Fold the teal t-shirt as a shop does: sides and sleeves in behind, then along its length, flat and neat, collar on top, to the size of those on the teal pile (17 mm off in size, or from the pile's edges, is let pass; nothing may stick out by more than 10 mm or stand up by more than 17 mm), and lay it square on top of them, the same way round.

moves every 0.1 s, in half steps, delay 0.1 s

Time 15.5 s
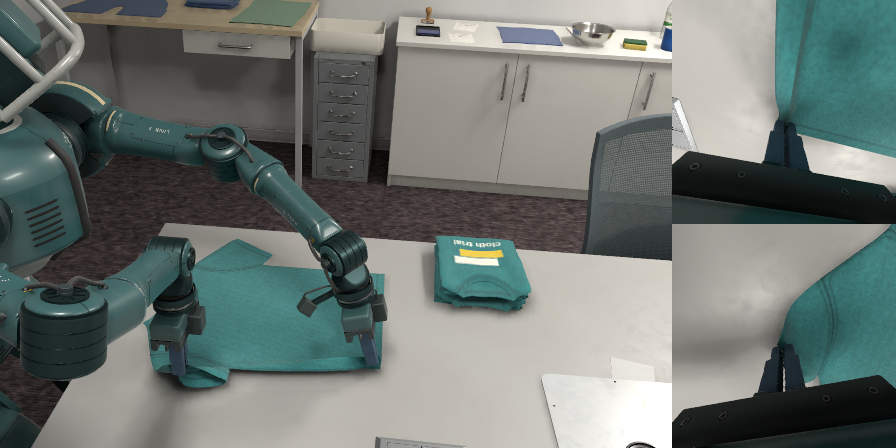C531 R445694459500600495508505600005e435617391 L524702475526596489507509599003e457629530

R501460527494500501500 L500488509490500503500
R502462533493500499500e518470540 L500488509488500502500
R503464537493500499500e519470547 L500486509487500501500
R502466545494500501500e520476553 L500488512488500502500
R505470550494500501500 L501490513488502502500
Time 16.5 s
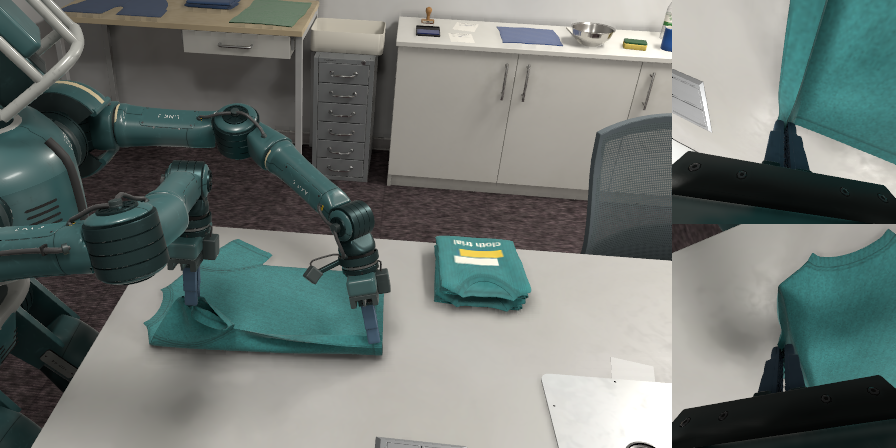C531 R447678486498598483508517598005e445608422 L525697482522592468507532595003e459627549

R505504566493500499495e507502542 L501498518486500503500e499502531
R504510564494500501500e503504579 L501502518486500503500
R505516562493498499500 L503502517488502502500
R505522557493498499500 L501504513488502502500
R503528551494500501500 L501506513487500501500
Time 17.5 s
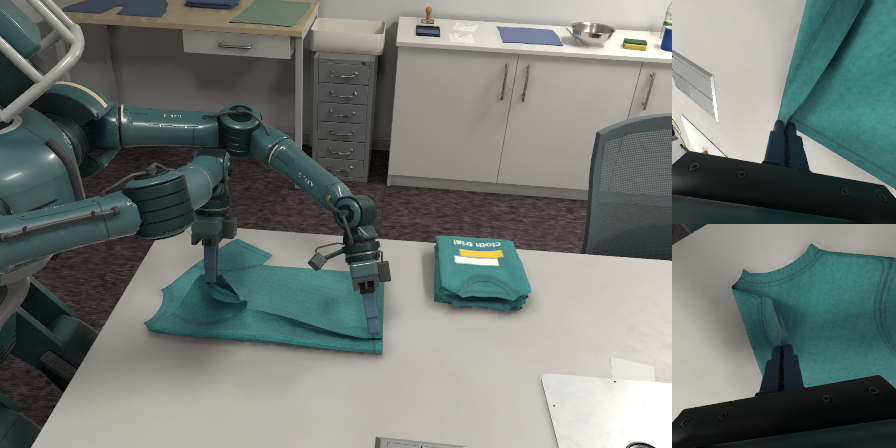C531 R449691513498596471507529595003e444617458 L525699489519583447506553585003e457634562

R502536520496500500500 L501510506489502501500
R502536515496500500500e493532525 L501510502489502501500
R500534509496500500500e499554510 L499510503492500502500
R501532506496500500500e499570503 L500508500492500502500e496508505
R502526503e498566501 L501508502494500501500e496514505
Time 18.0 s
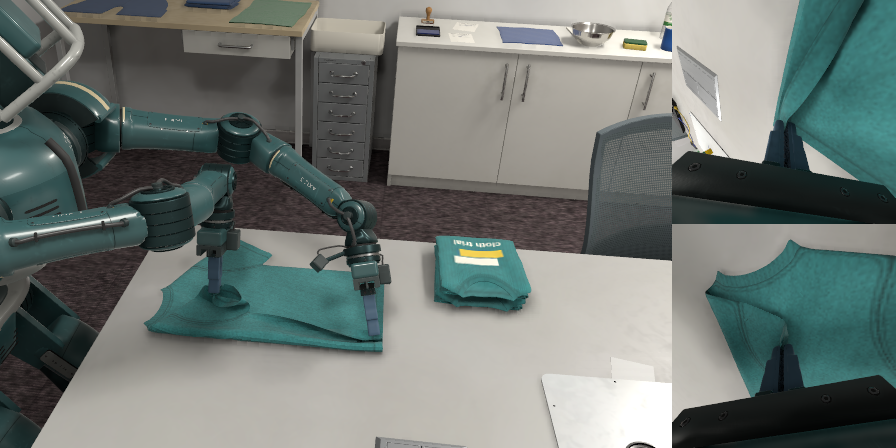C531 R449700517497594467508533594003e443630463 L525702490517578440506560580003e456638564

R499516503e497540504 L501504502496500500500
hold
hold
hold
hold
L499500498
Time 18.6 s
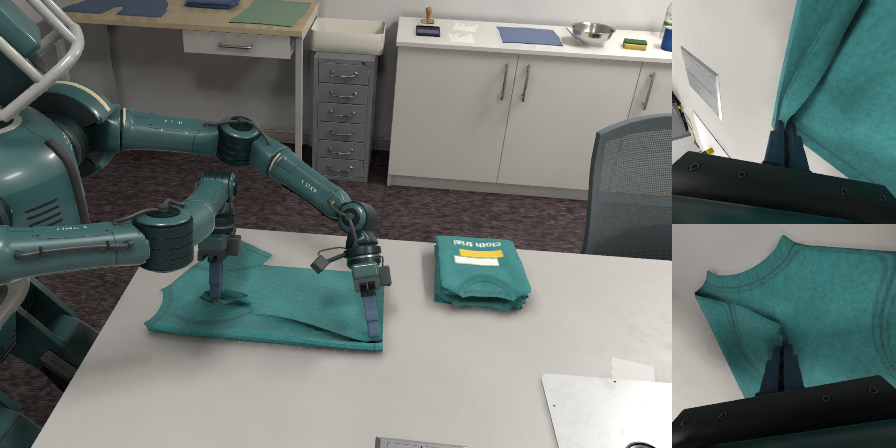C531 R449702517497594466508534594003e442635463 L525703490517577438506562579003e456640565

hold
L499500498
R498500501
hold
R500500500498498501500
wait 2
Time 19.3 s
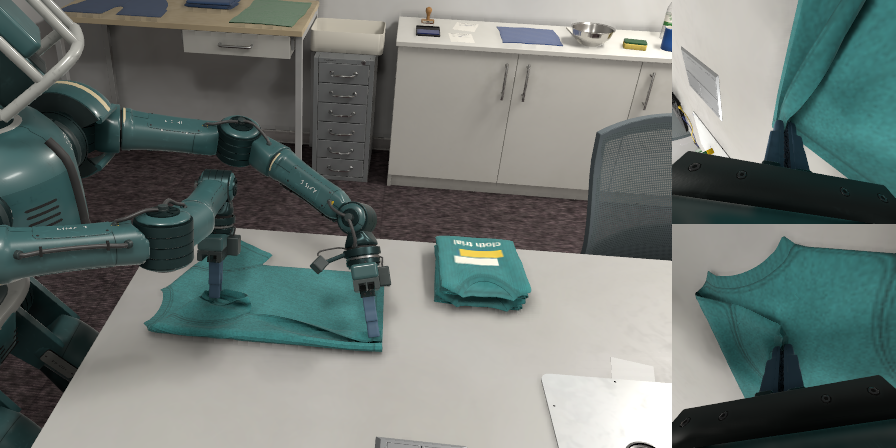C531 R449702517497594466507534594003e442635463 L525703490517577438506562579003e456640565

R498500497500500500510 L500498496500500500510
R498498492500500500518 L499494494500500500518
R500496491 L499494494
R500496491500502500516 L501494493500500500513
R500498491 L501494493
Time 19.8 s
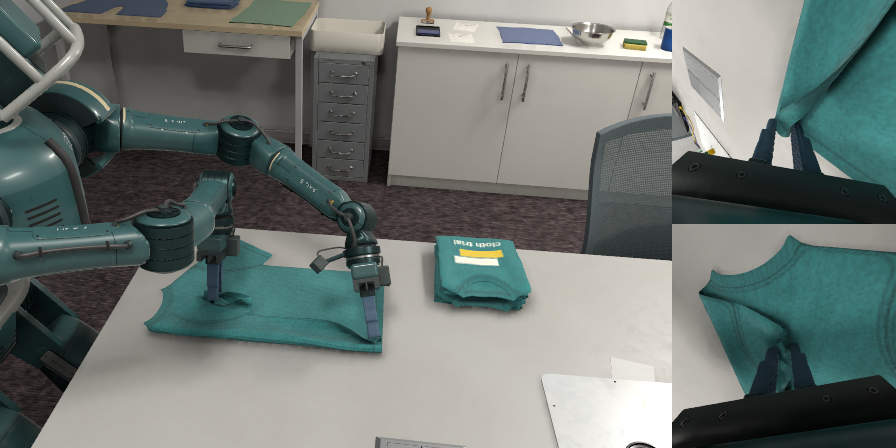C531 R449702516497594466507534594025e443634461 L525702489517577438506562579026e456639564

R501496493 L500494496
R501496502503500498500 L499496503503500501500
R501494513508500498500 L501496513507500501500
R501492522511500499500 L502494524509500500500
R502490524512498500500 L502494529511500499500
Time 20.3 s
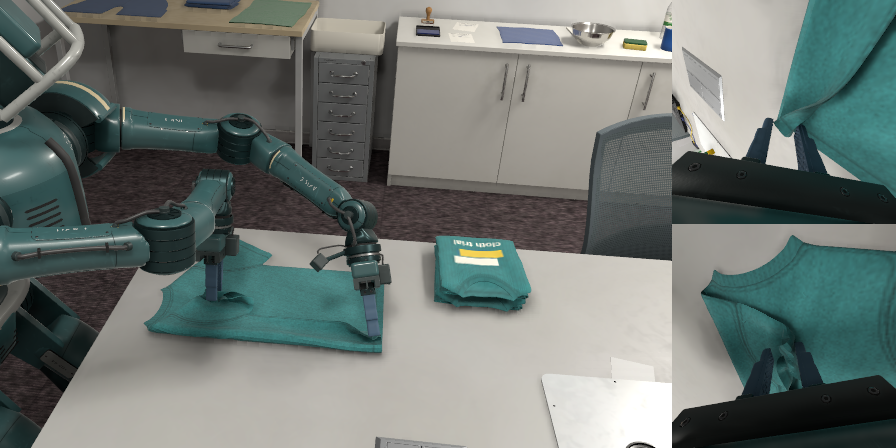C531 R449701517498595470508530595030e444634460 L525700490517579441505559581030e457637564

R501490527513498499500 L501496530511500499500
R502490524513500499500 L501494527511500499500
R501492522513500499500 L503494526509500500500
R503492517511500499500 L501494522509500500500
R504484507509500500500 L497486520513500499500
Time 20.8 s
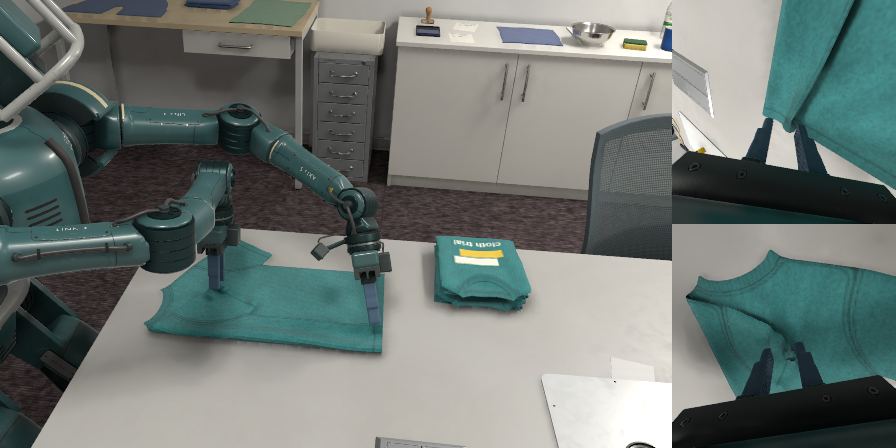C531 R449698523499598481507519598030e444633459 L526699497517584449506551586030e456633567

R504474495509500500503 L493474520519502501503
R505464488512500500500 L491462525524502502500
R506456485513500499500 L491454528529500502500
R506454485513500499500 L489452529531500501500
R507456487513500499503e509490463 L487454530530500499503
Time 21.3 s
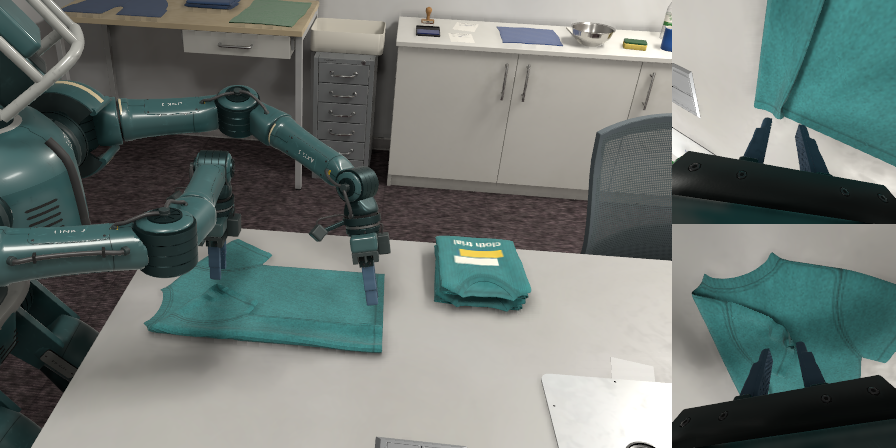C531 R451689521500600492507508599033e447629450 L524689504516593467507532595033e456620567

R506460490512500500500 L491460528527500499500
R504468491509500500500 L492466523522500502500e497460486
R503482494 L495480512513500502500
hold
hold
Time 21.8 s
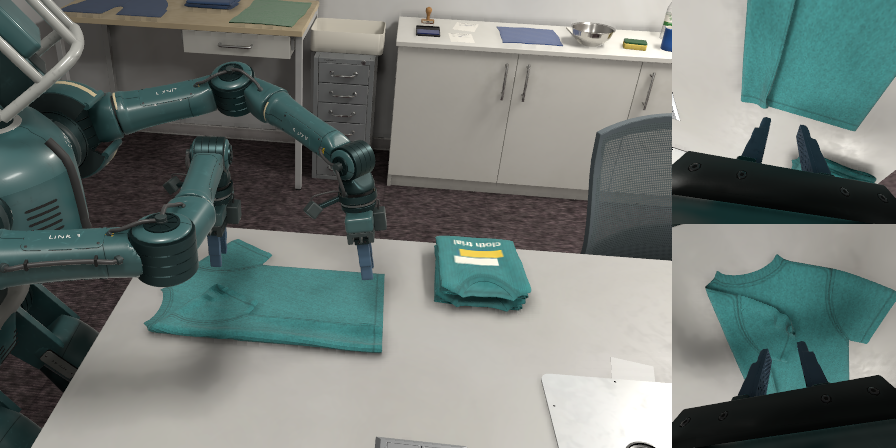C531 R452681519501600500507500600036e448627444 L522681510516598485507514599036e456612565

hold
R497516495
R496534489
R496546484
R496552481
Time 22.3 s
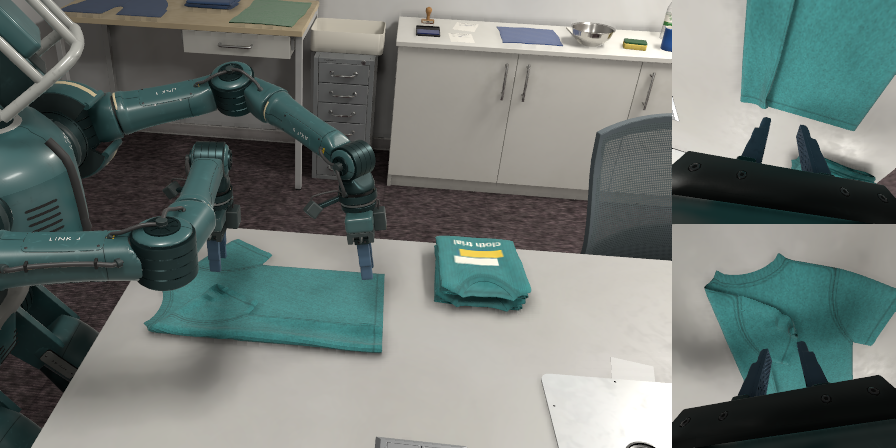C531 R452686517500600500507500600036e448630442 L522681510516598485507514599036e456612565

R495556480
R495554480
R497548483
R498538488
R497528499
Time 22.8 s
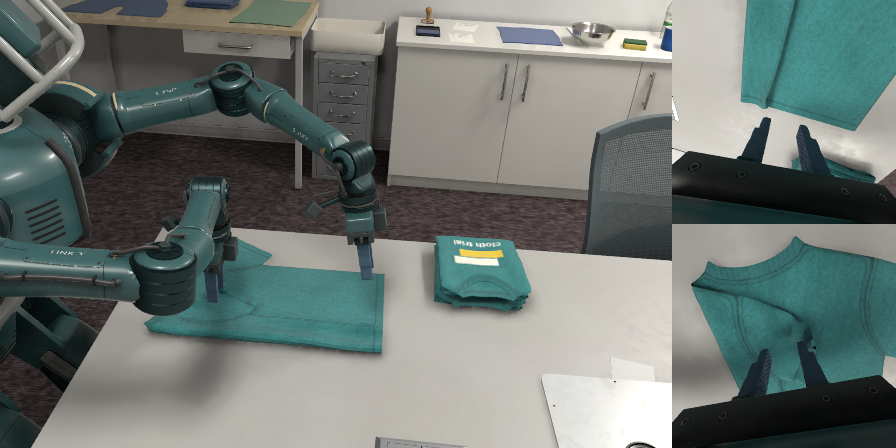C531 R451700512500600500507500600036e448637438 L522681510516598485507514599036e456612565

R500518512
R502510515
R502504515
R501500513
R501500513
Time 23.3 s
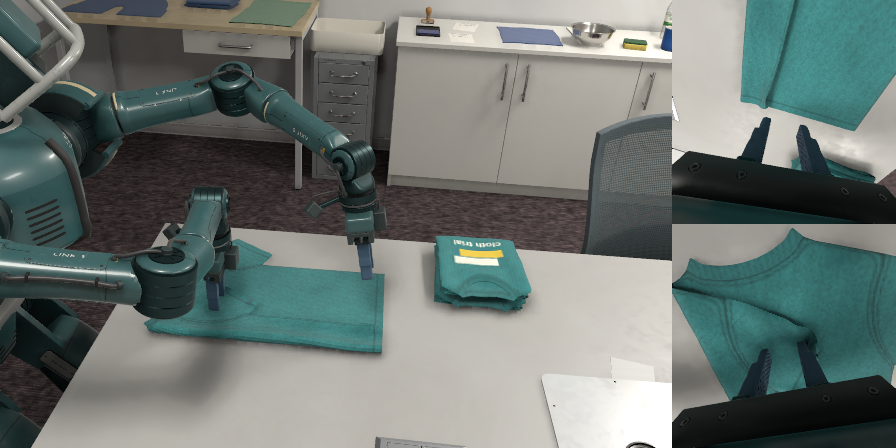C531 R451703515500600500507500600036e447638442 L522681510516598485507514599036e456612565

R502502515
R502502515
R501502513
R501502513
R500502509
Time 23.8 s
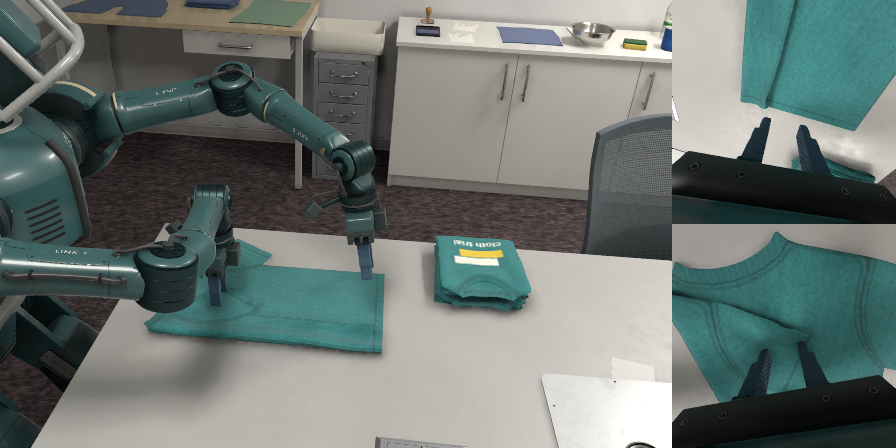C531 R451704519500600500507500600036e447639446 L522681510516598485507514599036e456612565

R500504504
R499504503
R501502502
R504488503
R505470502
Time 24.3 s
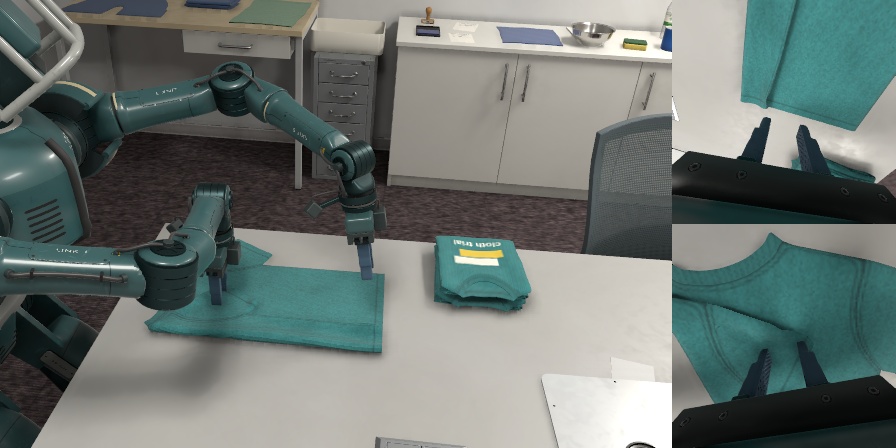C531 R451704520500600499507500600036e447638446 L522681510516598485507514599036e456612565

R508456502
R508452502
R507454501
R507462501
R504478500
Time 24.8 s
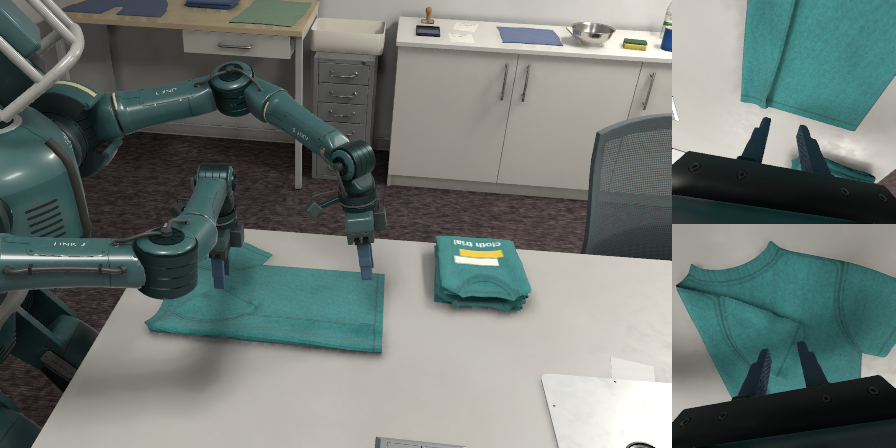C531 R453692520500600500507500600036e447632446 L522681510516598485507514599036e456612565

hold
R500500500
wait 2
B499503500
B500508501
B500514501
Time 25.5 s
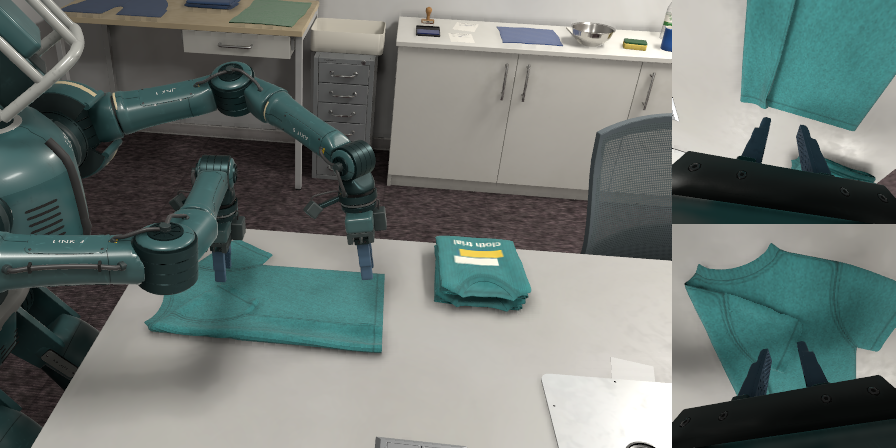C531 R453691521500600500507500600036e447632448 L522681510516598485507514599036e456612566

B500519502
B500524503
B501528503
B501531503
B500533503
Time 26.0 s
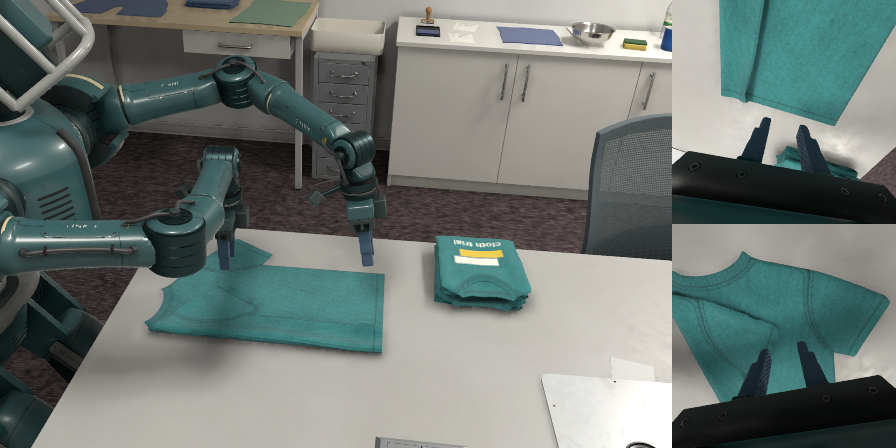C531 R455691534500600500506500600036e449632462 L523681524516598485506514599036e456612580

B500534504
B500536504
B500535504
B501534503
B501532503
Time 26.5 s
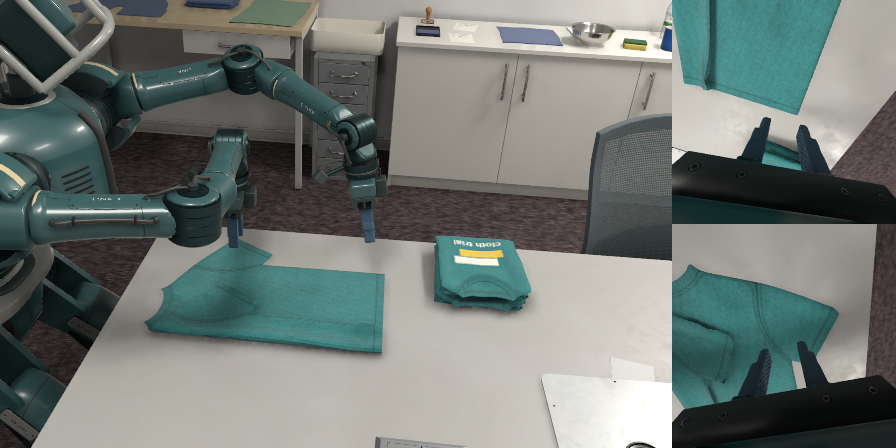C531 R456691555500600500505500600036e452632482 L524681546517598485504514599036e457612601

B500529503
B500526503
B500522502
B500516502
L500500500 B500510501
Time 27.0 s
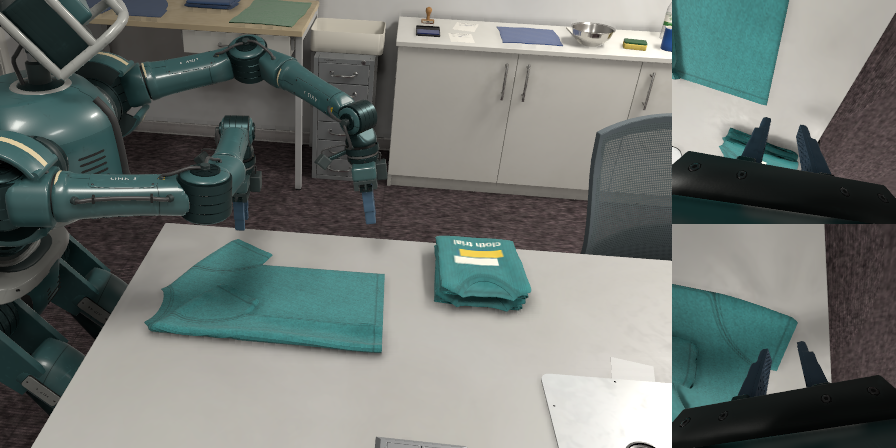C531 R457691570500600500504500600036e453632496 L525681562517598486503514599036e457612615

B500505501
hold
hold
R503500496 L498500501
R510496481499500498500 L488498516
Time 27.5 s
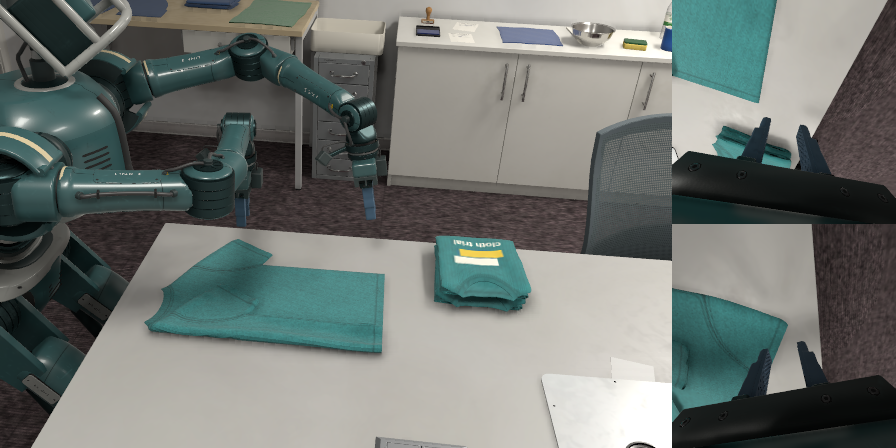C531 R457691572500600500504500600036e453632497 L525681564517598486503514599036e457612617

R521492463 L476496532501500502500
R530490451500500496500 L467496539502502503500
R536492445502502495500 L462498542504502503500
R538492442500502496500 L458498544504500503500
R543492442500500496500 L455498542503500505500
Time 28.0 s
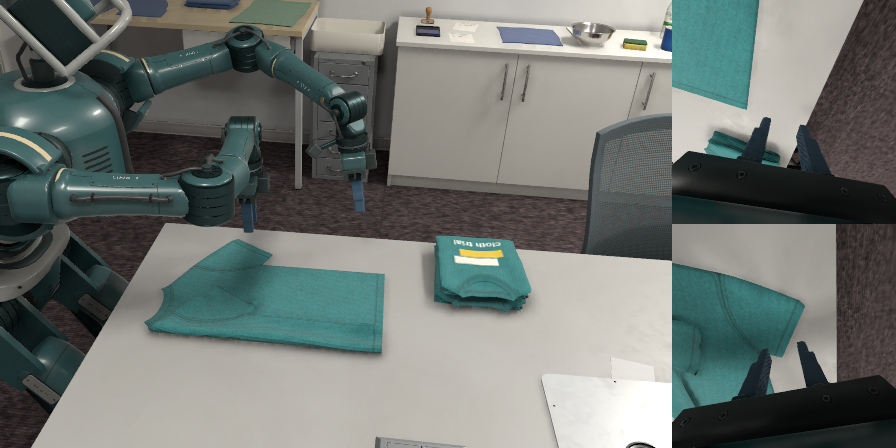C531 R464689560504600500504500600036e455630485 L517680573515598487504512599036e452609629

R548494443499500494500 L449502540503502505500
R555496442499502494500 L445504540505502504500
R558496444498502492500 L440508536505502504500e469488543
R561498450500500491500 L438510528503502505500e470488537
R564502455501500493500 L434512521504500507500
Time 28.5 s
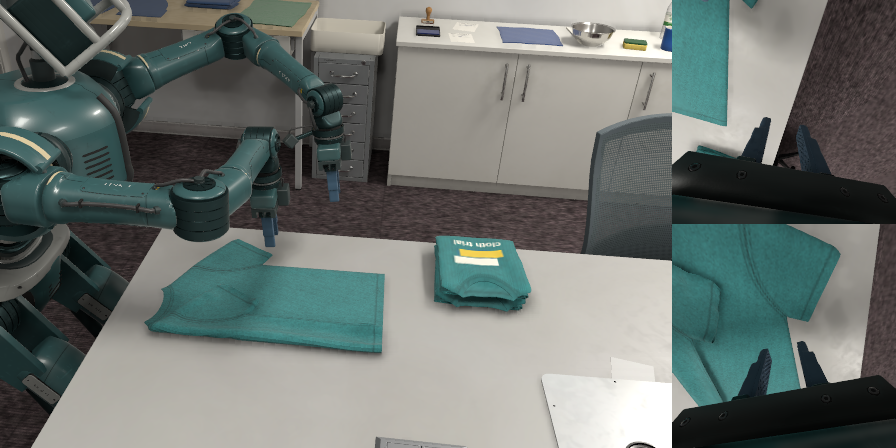C531 R478687545510599499505500600036e454628472 L502681584512599491505509599036e443606641

R570506461501502493500 L430516514506500506500
R572510469498502492500 L430518505505502504500
R573512475498500492500 L430522498503502505500
R574514484500500491500 L430524489504502507500
R573516491500502491500 L430526482506502506500
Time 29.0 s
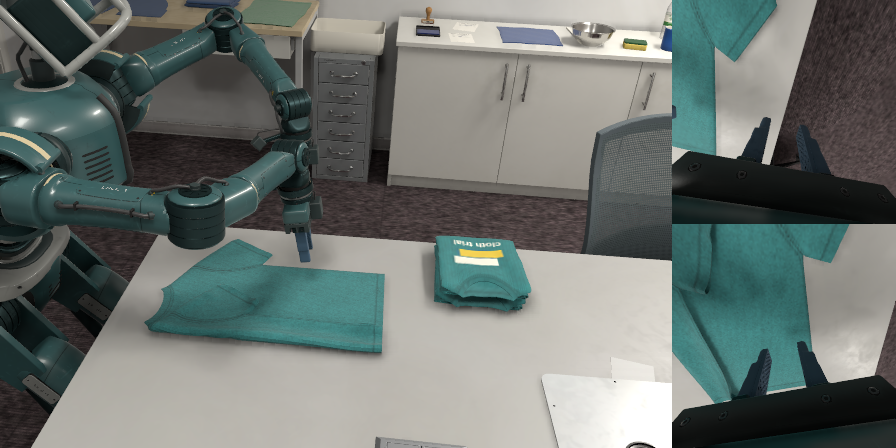C531 R497690535517599498506501600036e454629471 L483686586507600494505506600036e438607647

R572518498500502491500 L432528476505502504500e505494493
R572520506500500491500 L433530471503500505500e512494484
R568520510501500493500 L438530466503500505500
R565520514501500493500 L438530464503502505500
R560520517501502493500 L444528462502502503500
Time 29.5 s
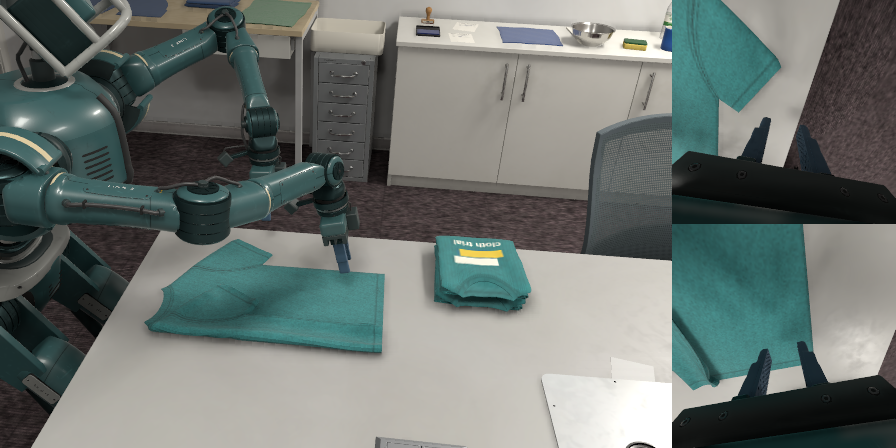C531 R516695536523597498507501600036e454633483 L465694578503600498506502600036e442606643

R555520520501502493500 L449526462502502503500
R550516520501500493500 L454524464
R543514519 L462522469501500502500
R525508511500500496500 L479512482
L494504494
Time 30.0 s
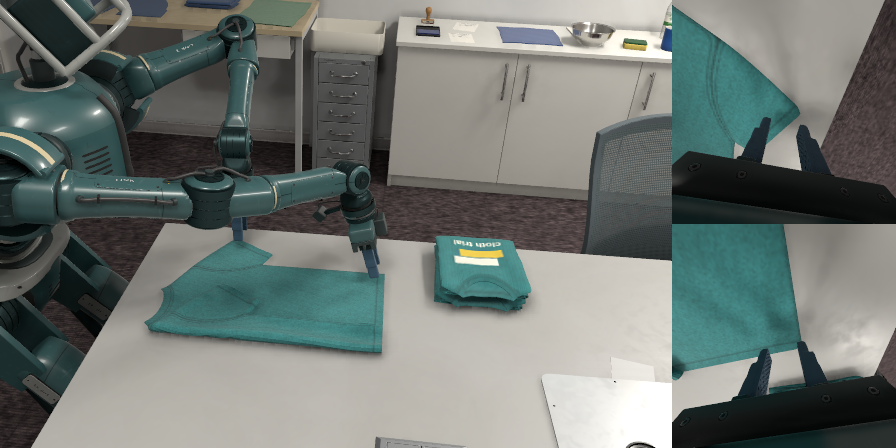C531 R529700540527596498507500600036e452637501 L452700569500600500507500600036e448608635

R501500502 L499500498
R499500503500500500500
hold
hold
hold
L503500501
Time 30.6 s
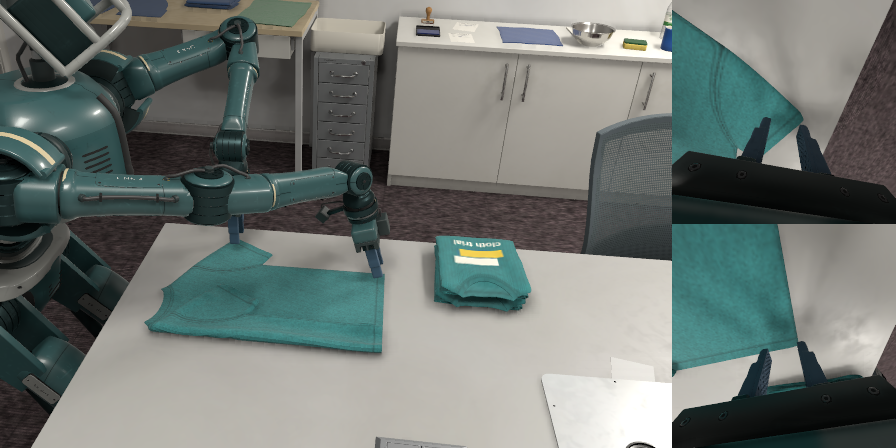C531 R530700540528596498507500600036e452637501 L452700568500600500507500600036e448608635

hold
L503500501
hold
hold
hold
R500504500 L498504501
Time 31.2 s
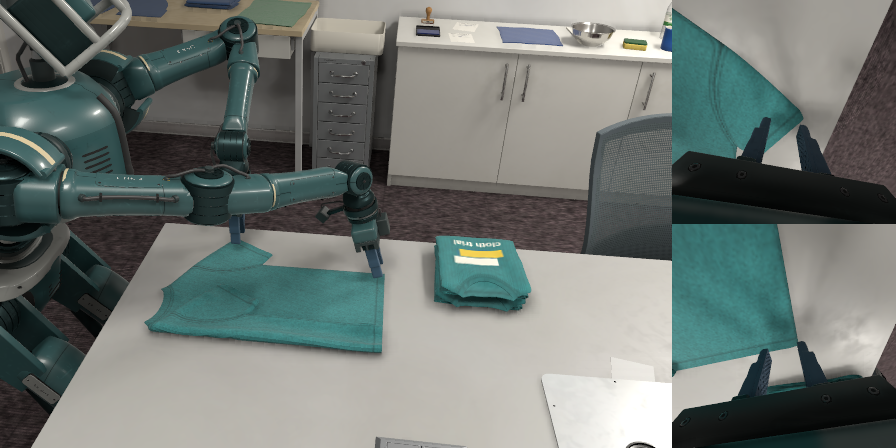C531 R530700540528596498507500600036e452637501 L452700569500600500507500600036e448608635

R502510499 L498510501
R502512499 L496514500
R502514499 L496516500e505502493
R502514499 L496518500
R500514500 L498516501
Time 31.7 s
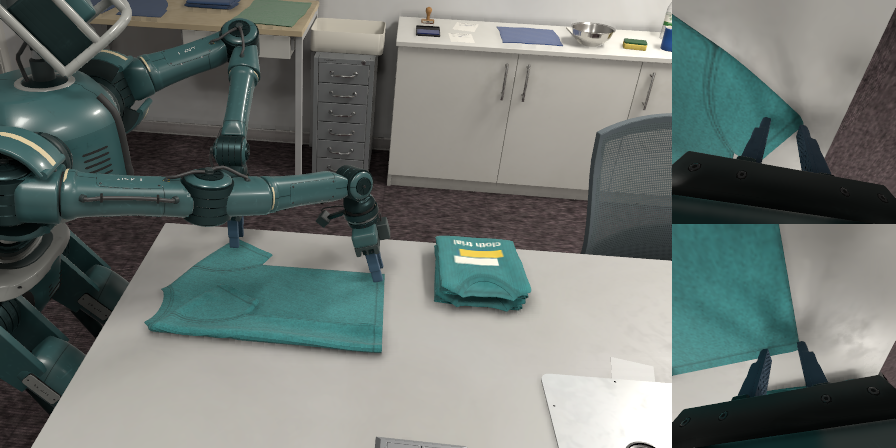C531 R530704540528596498507500600036e451639503 L451704569500600500507500600036e449610633

R500512500 L497514502
R500510500 L497512502
hold
R502502499
hold
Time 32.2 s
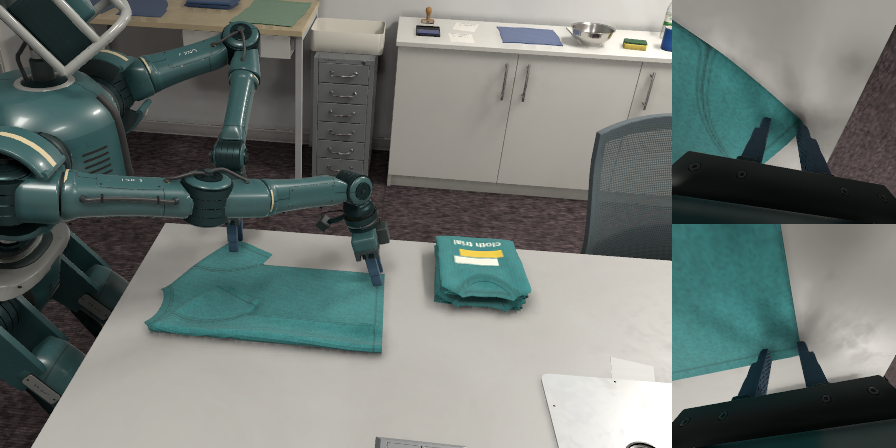C531 R530705540528596498507500600036e451640504 L451706569501600500507500600036e450611633

L498504501501500502500
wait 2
R500504500
R500506500500500500494 L500504500500500500494
R501506497 L499504498
R500506496500500500490 L498504497501500502490
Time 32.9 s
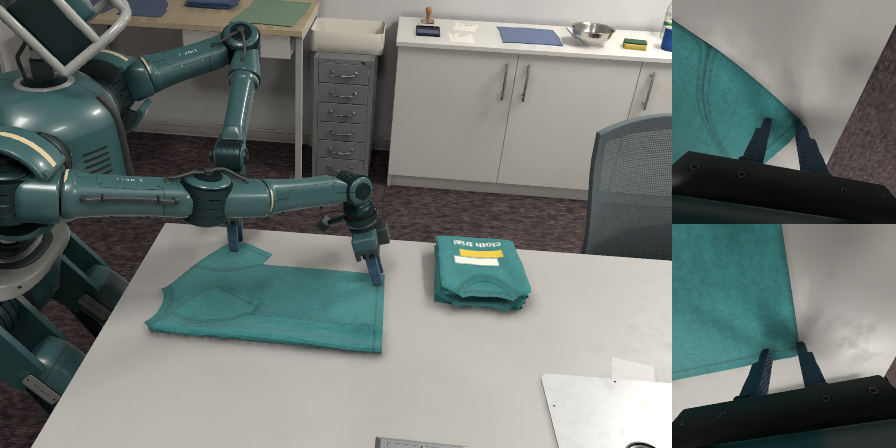C531 R530705539528596497507501600030e451640504 L451706569501600500508500600030e450611633

R499506494 L499504494
R499506494501500502497 L499504494500500500497
R501506493 L499504494
R501506493500500500494 L499504494501500502494
R500506491500500500500 L499504494
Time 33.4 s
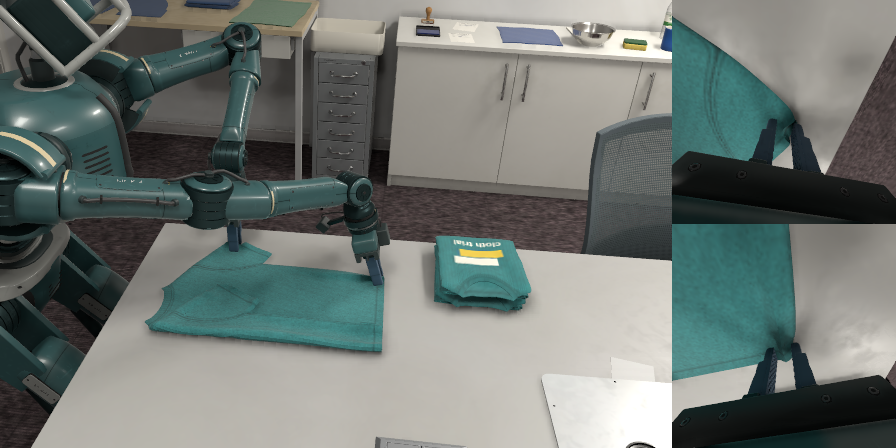C531 R530705538528596497507501600015e451640501 L451706567500600500507500600015e451611631

R499506494501500502495 L499504494500500500495
R499506494 L499504494
R499506494500500500497 L499504494498500501497
R500506491 L499504494
R501506493500500500503 L499504494
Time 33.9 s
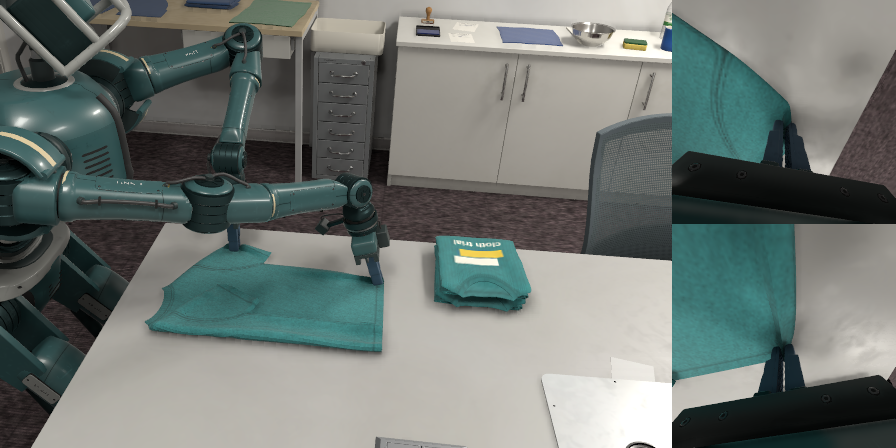C531 R530705536528596498507500600005e452639498 L451706566500600500507500600005e452611630

R500506496
R501506497500500500497
hold
R499506498
hold
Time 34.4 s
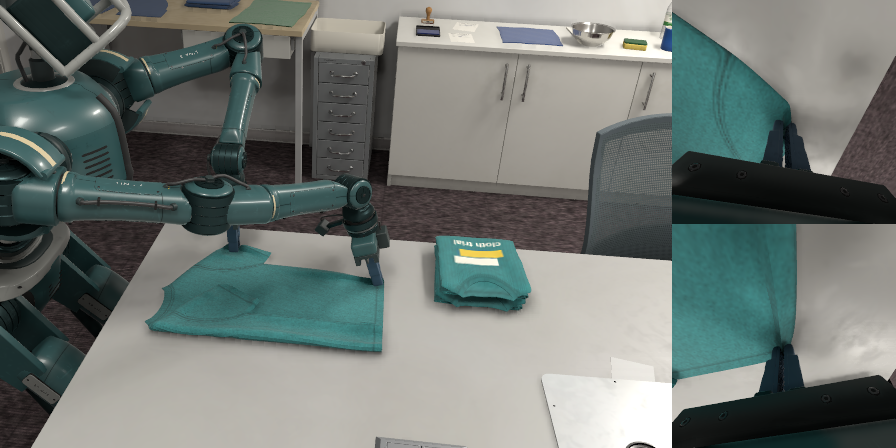C531 R530705536528596498507500600003e452639497 L451706565500600500507500600005e452611630

R501506497
hold
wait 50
R499498498504500503500 L499488498503500501500
R499490498505500502500 L499474498504500500500
R500486496507500501500 L499466494504500500500
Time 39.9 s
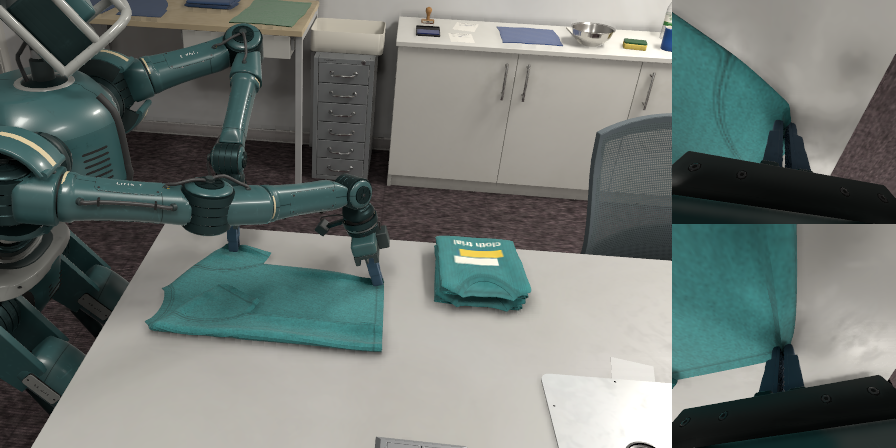C531 R530705536527596499507499600003e453639495 L451704565500600501507499600005e452610629

R501486497510500501500 L498464492504500500500
R501488497510500501500 L500464488504500500500
R500486496510500501500 L498462485504500500500
R499486494512500500500 L497462479504500500500e501470477
R500486491512500500500 L497462474507500501500
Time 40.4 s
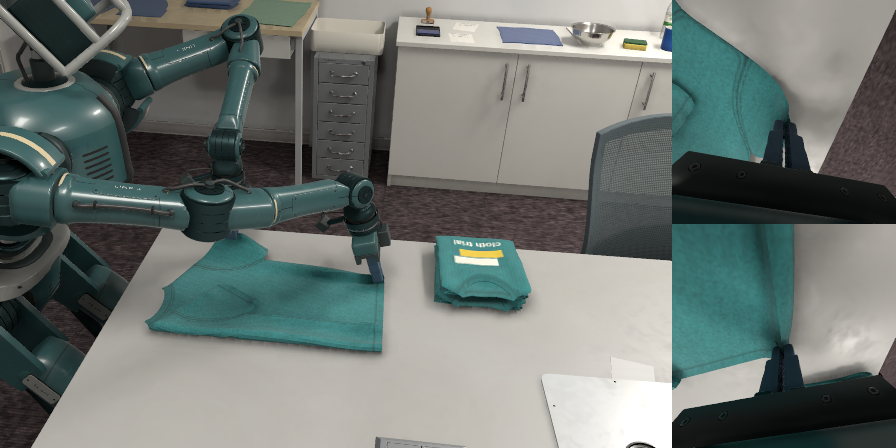C531 R530701535527596507507490599003e454638487 L450694562501600505507495600005e451603625

R500488491512500500500 L498462467507500501500
R499488489512500500500 L497464463506500499500
R498488488512500500500 L497468458506500499500
R499488487512500500500 L497470454507500501500
R498492485514500501500 L497474449507500501500
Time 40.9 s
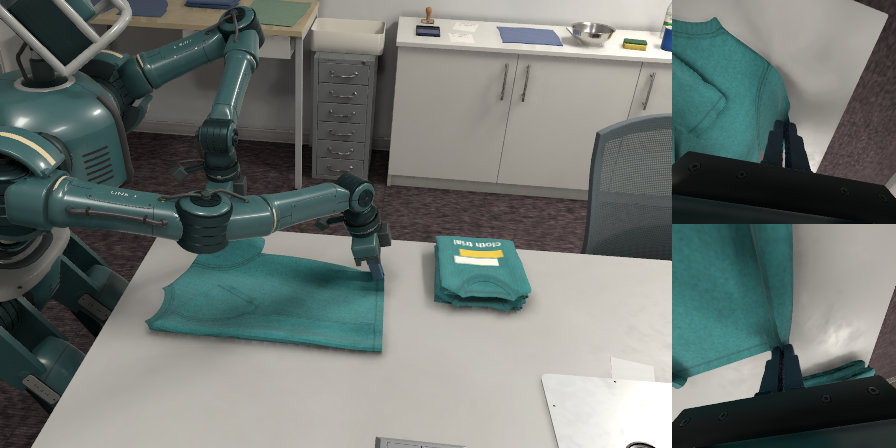C531 R529697532527595518507480598003e454637478 L449684552501599511507488599005e453597612

R498494485514500501500 L496480445504500500500
R499494482513500499500 L496486440506500499500e503490432
R499494482513498499500 L495492438507500501500e502494426
R498498480514498501500 L495496438506500499500
R499500482514500501500 L496502440506500499500
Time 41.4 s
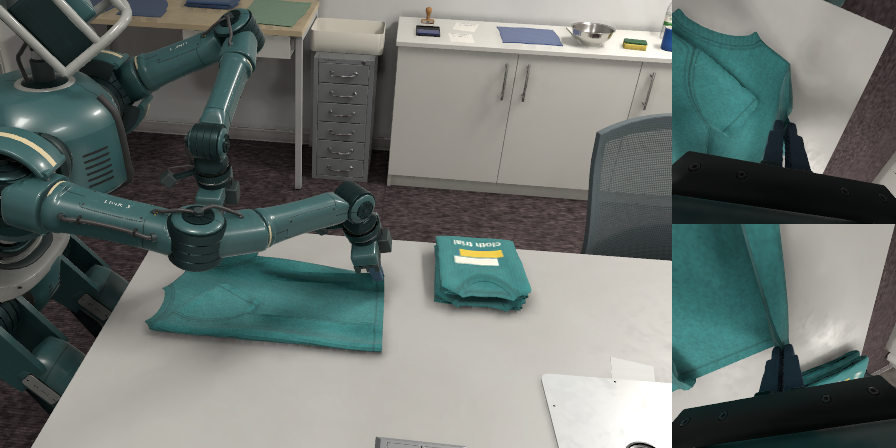C531 R529695527527592530507467594003e452639468 L448680536501598518507482598005e454596593

R499502482514500501500 L496510440506500499500
R499502482512500500500 L497516442506500499500
R498506485512500500500 L496520447506500499500
R499506487513500499500 L496524452506500499500
R501508486513500499500 L498528455504500500500
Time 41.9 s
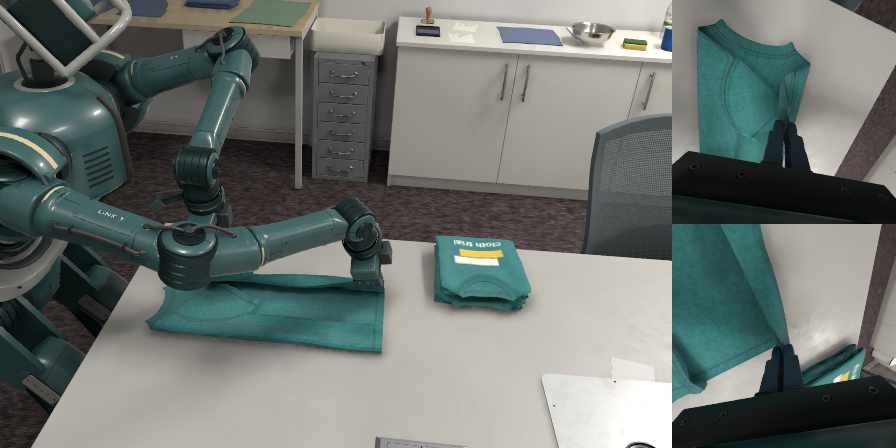C531 R529696522526587541507456590003e450643461 L447683520502597524507476597005e453602575

R500510488512500500500 L496530461504500500500
R500510491512500500500 L498532467506500499500
R500510491512498500500 L498534471506500499500
R499510494510498501500 L499534478504500500500
R499510494509500500500 L500534484504502500500e500542479
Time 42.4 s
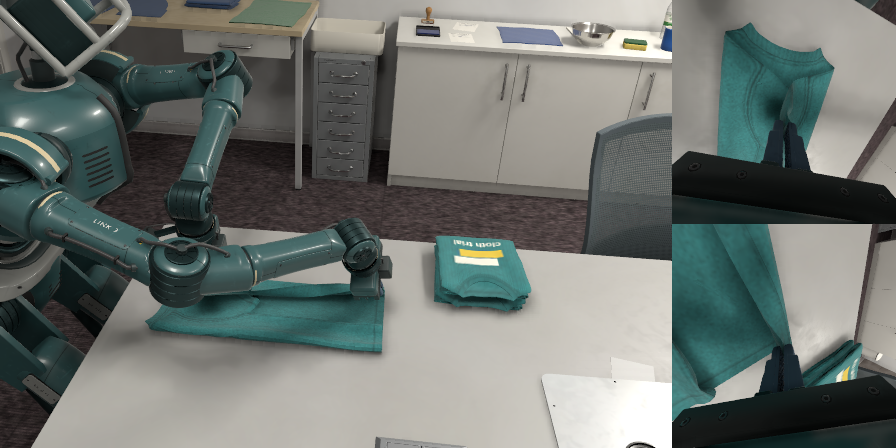C531 R528699519526582551506446584003e448647458 L446692511502595530507470595005e450610562

R500510496509500500500 L500534488504502500500e505552488
R501510497510500501500 L500532491504500500500e504552491
R500510500510500501500 L501530493e500540488
R500508500507498501500 L500526496502500499500e499530489
L499516498502500499500e500522496
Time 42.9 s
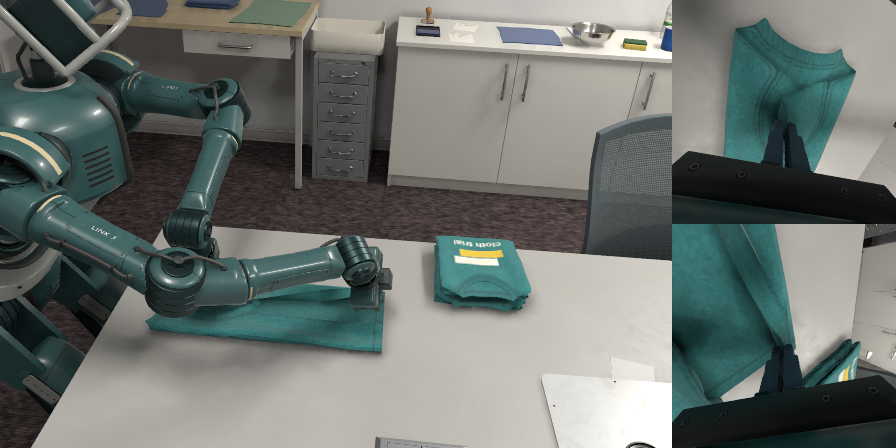C531 R528702519525578558506439579003e446651457 L446701508502594533507466594005e451622559

Le500506500
hold
hold
R500502500
hold
hold
